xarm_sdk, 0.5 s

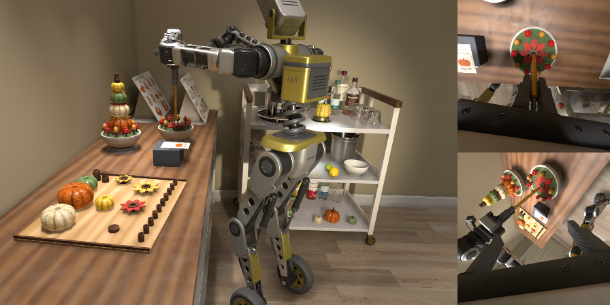R 557 -97 395, -12 75 -65, -26 -65 -71, 110. L 548 154 301, 0 0 -100, 58 -81 0, 12. Base. Camera -742 1089 520, 66 -67 -34, -71 -71 4
right.set_servo_cartesian([557.4, -97.1, 395.2, -132.4, 16.1, -5.1])
right.set_gripper_position(850)
left.set_servo_cartesian([548.2, 153.7, 301.1, 179.8, 0.0, 35.5])
left.set_gripper_position(96)
base.move(0.0, 0.0, 0.0)

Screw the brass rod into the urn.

right.set_servo_cartesian([557.3, -97.0, 395.0, -132.4, 16.1, -5.0])
left.set_servo_cartesian([547.4, 154.4, 299.0, 179.8, 0.0, 35.0])
left.set_gripper_position(59)
base.move(-0.3, 0.0, 0.0)
